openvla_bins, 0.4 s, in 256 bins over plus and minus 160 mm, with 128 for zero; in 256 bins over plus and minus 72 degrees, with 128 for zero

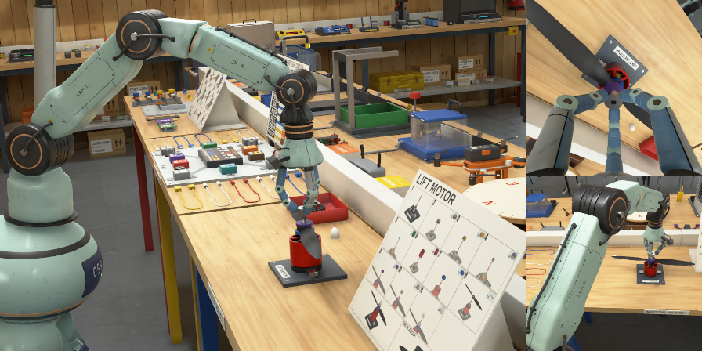R 84 64 1794, 6 97 25, -38 -21 90, 22, tips 0 -19 146, 16 9 147, -17 10 146. Base. Camera 662, -6 -97 -25

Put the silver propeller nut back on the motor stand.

128 136 130 128 128 128 12 128 128 128 128 128 128 128 127 128 128 128 128
